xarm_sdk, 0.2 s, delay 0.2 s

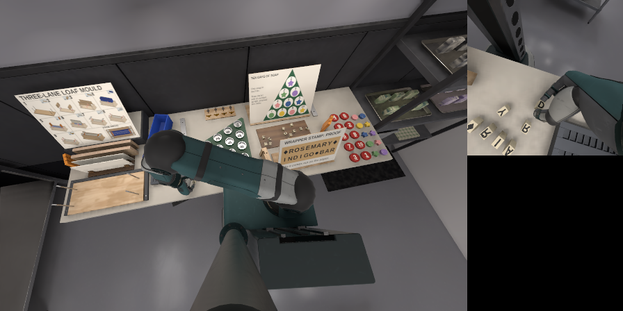R 195 389 21, 55 -28 -79, -79 12 -60, 10, tips 16 29 124, 16 62 125, 7 45 63. Base. Head -3 68. Camera -3 171 893, 37 -2 -93, -5 -100 0
arm.set_servo_cartesian([194.9, 389.3, 20.6, -142.9, -9.0, -105.4])
arm.set_gripper_position(88)
arm.move_thumb(15.6, 28.5, 123.7)
arm.move_index(16.2, 62.3, 124.9)
arm.move_middle(6.6, 44.7, 63.1)
base.move(0.0, 0.0, 0.0)
head.move(-2.6, 68.0)

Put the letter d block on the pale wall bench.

arm.set_servo_cartesian([195.1, 388.5, 22.6, -142.8, -9.0, -105.4])
arm.set_gripper_position(202)
arm.move_thumb(15.6, 22.1, 123.8)
arm.move_index(14.3, 76.9, 125.0)
arm.move_middle(6.6, 44.1, 72.1)
